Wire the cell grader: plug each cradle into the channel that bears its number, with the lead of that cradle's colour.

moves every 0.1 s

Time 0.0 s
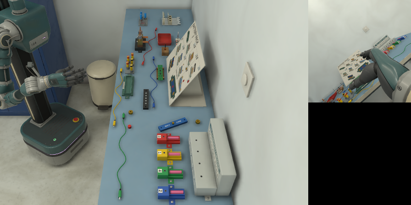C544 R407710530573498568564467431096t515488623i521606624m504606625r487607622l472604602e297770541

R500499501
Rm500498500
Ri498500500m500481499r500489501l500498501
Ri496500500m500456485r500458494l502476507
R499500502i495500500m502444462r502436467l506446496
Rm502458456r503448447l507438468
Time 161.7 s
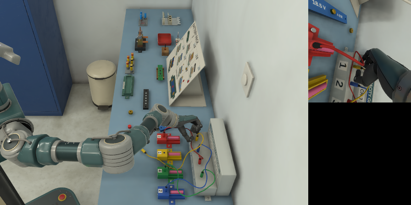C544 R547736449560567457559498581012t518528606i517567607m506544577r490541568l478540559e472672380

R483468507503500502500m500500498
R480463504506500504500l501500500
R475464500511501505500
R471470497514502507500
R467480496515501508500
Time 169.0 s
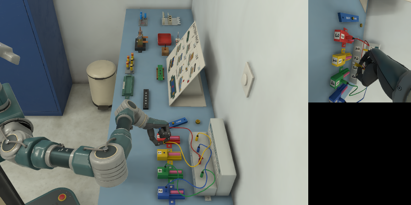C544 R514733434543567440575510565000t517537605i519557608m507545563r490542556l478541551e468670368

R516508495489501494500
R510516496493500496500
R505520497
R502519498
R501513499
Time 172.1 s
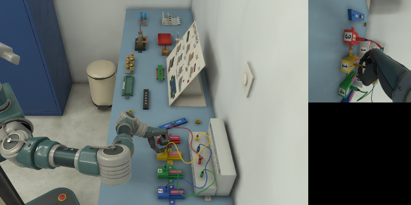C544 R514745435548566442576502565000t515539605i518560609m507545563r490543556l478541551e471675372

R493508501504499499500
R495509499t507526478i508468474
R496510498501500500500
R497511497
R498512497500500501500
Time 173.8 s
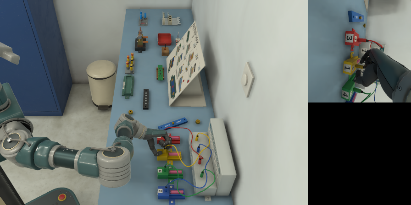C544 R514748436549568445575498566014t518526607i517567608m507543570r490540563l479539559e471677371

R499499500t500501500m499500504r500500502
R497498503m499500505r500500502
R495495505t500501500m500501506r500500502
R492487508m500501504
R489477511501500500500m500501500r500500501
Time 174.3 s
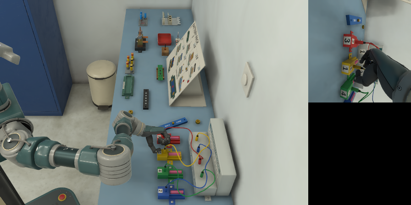C544 R512744438549568445575498566013t517528607i518567608m506544577r490540565l479539560e471676373

R489470510503500501500m500500498
R491467507506501502500
R493470504511502503500
R493475502515503503500
R494477500517503503500
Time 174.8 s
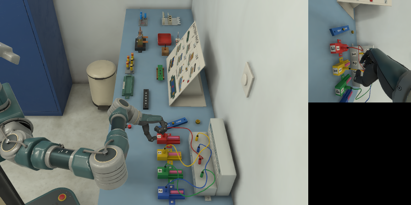C544 R508729441544579458578489562012t517528607i518567607m506544575r490540566l479539560e468671367

R495478501517503504500
R495478501517503504500
R494479501517502504500
R494478501517502504500
R495478501516503504500
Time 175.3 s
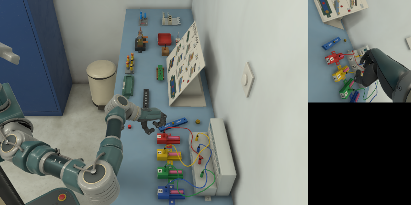C544 R505717443536592484582477553012t517528607i518567607m506544575r490540566l479539560e463673355

R495479501516503504500
R494479501516503504500
R494480501515502503500
R495483501513502503500
R497488500510502503500
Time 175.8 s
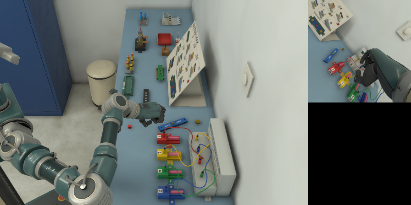C544 R503708444529595508586470541012t517528607i518567607m506544575r490540566l479539560e459675347

R497491501507501501500
hold
R498498501501500500500
hold
hold
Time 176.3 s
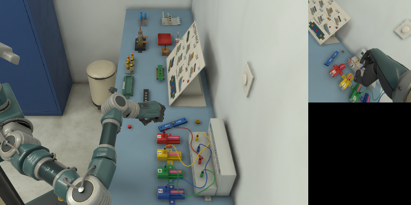C544 R502706444528595513586469539012t517528607i518567607m506544575r490540566l479539560e458676346

hold
hold
hold
R498500500
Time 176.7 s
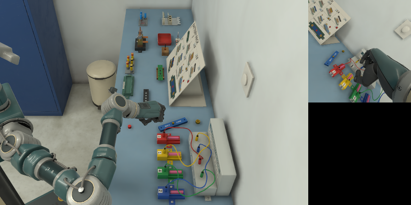C544 R502706444528595513586469539012t517528607i518567607m506544575r490540566l479539560e458676346

hold
hold
hold
hold
hold
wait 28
done
